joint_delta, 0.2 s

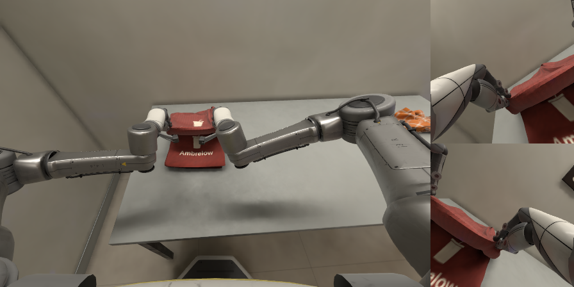R joints 73 39 -97 117 1 -82 110, 650 -8 976, 48 5 -88, 87 9 48, 0, tips 17 43 135, 30 54 136, 8 56 137, -11 51 131. L joints 48 59 -74 125 -6 -76 96, 647 205 976, 48 3 -88, -88 -5 -48, 0, tips 17 -40 135, 28 -52 135, 5 -55 137, -11 -52 132. Torso joints 749. Base. Head 0 49. Camera 134 1 1445, 66 0 -75, 0 -100 0

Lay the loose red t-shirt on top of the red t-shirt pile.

R483494492510480482505500t504530487i491485493m498489494 L478499494510475493506500t504470488i493513494m501510494 B500500500 E500500
